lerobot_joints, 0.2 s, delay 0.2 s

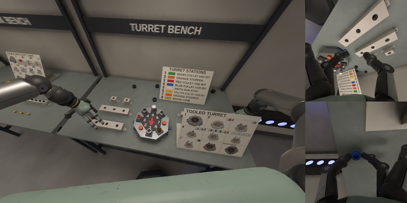R joints 76 61 -120 44 -52 23 5, 463 -683 38, 1 0 -100, 21 98 0, 24, tips 0 -21 145, 23 103 129, 0 20 147, -23 103 129. L joints 100 68 -113 106 -59 8 -23, 520 324 199, 14 -29 -95, 88 48 -2, 36, tips 0 27 145, 23 -102 129, 0 -26 146, -23 -103 129. Torso joints 852. Base. Head -5 50. Camera 132 -8 754, 64 -5 -77, -9 -100 0
{"right_j1.pos": 76.2, "right_j2.pos": 61.4, "right_j3.pos": -120.3, "right_j4.pos": 44.4, "right_j5.pos": -52.3, "right_j6.pos": 23.4, "right_j7.pos": 5.0, "right_grip.pos": 19, "right_thumb_x.pos": 0.0, "right_thumb_y.pos": -21.4, "right_thumb_z.pos": 144.8, "right_index_x.pos": 23.0, "right_index_y.pos": 102.8, "right_index_z.pos": 128.7, "right_middle_x.pos": 0.0, "right_middle_y.pos": 20.4, "right_middle_z.pos": 146.7, "right_ring_x.pos": -23.0, "right_ring_y.pos": 102.7, "right_ring_z.pos": 128.8, "left_j1.pos": 100.4, "left_j2.pos": 67.6, "left_j3.pos": -113.2, "left_j4.pos": 105.7, "left_j5.pos": -58.6, "left_j6.pos": 8.4, "left_j7.pos": -22.7, "left_grip.pos": 28, "left_thumb_x.pos": 0.0, "left_thumb_y.pos": 27.5, "left_thumb_z.pos": 145.0, "left_index_x.pos": 23.0, "left_index_y.pos": -102.4, "left_index_z.pos": 129.2, "left_middle_x.pos": 0.0, "left_middle_y.pos": -26.0, "left_middle_z.pos": 146.1, "left_ring_x.pos": -23.0, "left_ring_y.pos": -102.7, "left_ring_z.pos": 129.2, "t1.pos": 852.2, "forward.pos": 0.0, "left.pos": 0.0, "turn_left.pos": 0.0, "pan.pos": -4.9, "tilt.pos": 50.0}

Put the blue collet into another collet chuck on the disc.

{"right_j1.pos": 76.2, "right_j2.pos": 61.4, "right_j3.pos": -120.3, "right_j4.pos": 44.4, "right_j5.pos": -52.3, "right_j6.pos": 23.4, "right_j7.pos": 5.0, "right_grip.pos": 3, "right_thumb_x.pos": 0.0, "right_thumb_y.pos": -0.8, "right_thumb_z.pos": 136.0, "right_index_x.pos": 23.0, "right_index_y.pos": 97.8, "right_index_z.pos": 133.2, "right_middle_x.pos": 0.0, "right_middle_y.pos": -10.6, "right_middle_z.pos": 131.4, "right_ring_x.pos": -23.0, "right_ring_y.pos": 97.7, "right_ring_z.pos": 133.3, "left_j1.pos": 100.4, "left_j2.pos": 67.6, "left_j3.pos": -113.2, "left_j4.pos": 105.7, "left_j5.pos": -58.6, "left_j6.pos": 8.4, "left_j7.pos": -22.7, "left_grip.pos": 28, "left_thumb_x.pos": 0.0, "left_thumb_y.pos": 27.7, "left_thumb_z.pos": 145.1, "left_index_x.pos": 23.0, "left_index_y.pos": -102.3, "left_index_z.pos": 129.1, "left_middle_x.pos": 0.0, "left_middle_y.pos": -25.8, "left_middle_z.pos": 146.0, "left_ring_x.pos": -23.0, "left_ring_y.pos": -102.7, "left_ring_z.pos": 129.3, "t1.pos": 852.2, "forward.pos": -0.1, "left.pos": 0.0, "turn_left.pos": 0.0, "pan.pos": -4.8, "tilt.pos": 50.0}
